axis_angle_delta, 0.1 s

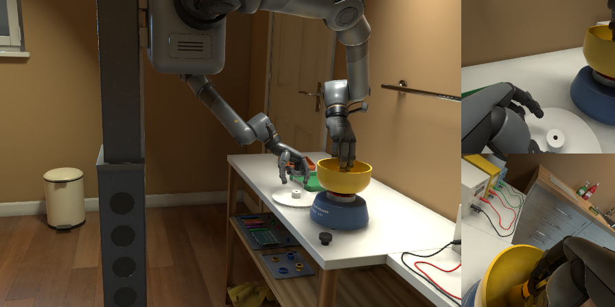R 495 -64 928, 1 -4 -100, -27 -96 3, 23, tips 16 26 123, 25 66 125, 6 64 124, -13 42 56. L 432 133 820, -7 -54 -84, -100 1 8, 34, tips 17 -12 124, 27 -80 125, 6 -44 75, -13 -40 66. Base. Camera -82 -1092 1248, 23 94 -25, 97 -22 3

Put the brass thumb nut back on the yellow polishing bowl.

right position: 0.0 0.0 -0.2; rotation: 0.91 -0.42 -0.06 0.1; gripper: 0.8; thumb: 0.3 2.4 -0.8; index: -0.1 -1.4 -0.5; middle: 0.0 -1.0 -0.4; ring: 0.0 0.0 0.0
left position: 0.0 0.0 0.0; thumb: 0.0 0.0 0.0; index: 0.0 0.0 0.0; middle: 0.0 0.0 0.1; ring: 0.0 0.0 0.0
base: 0.0 0.0 0.0
